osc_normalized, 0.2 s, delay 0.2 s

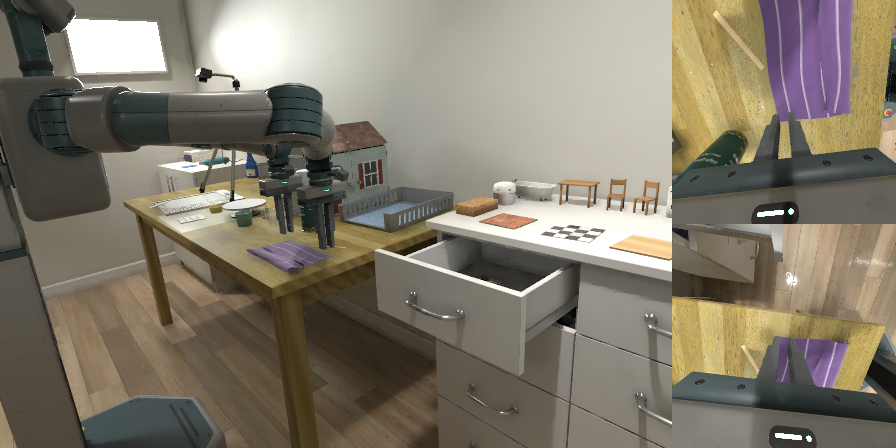R 594 -292 120, -1 0 -100, -100 1 1, 16. L 596 -72 120, -1 0 -100, -100 1 1, 16. Base. Camera -23 -1204 484, 56 78 -27, 79 -60 -9

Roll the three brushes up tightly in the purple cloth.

[0.008, 0.017, -0.036, 0.000, 0.000, 0.000, 0.60, 0.005, 0.022, -0.036, 0.000, 0.000, 0.000, 0.60, 0.000, 0.000, 0.000]
